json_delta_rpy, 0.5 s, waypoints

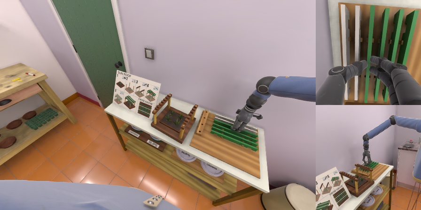R 808 -233 50, 0 0 -100, -100 3 0, 4, tips 0 -13 175, 15 13 177, -15 13 177. Base. Camera 131 32 747, 63 33 -70, 46 -89 -1

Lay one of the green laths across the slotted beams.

{"arm": {"position": {"x": -3.3, "y": 16.9, "z": 124.8}, "rotation": {"roll": 0.0, "pitch": -0.2, "yaw": 0.0}, "grip": 0.00, "thumb": {"thumb_x": 0.0, "thumb_y": 24.2, "thumb_z": -12.8}, "index": {"index_x": 0.0, "index_y": -19.1, "index_z": -8.5}, "middle": {"middle_x": 0.0, "middle_y": -19.0, "middle_z": -8.5}}}
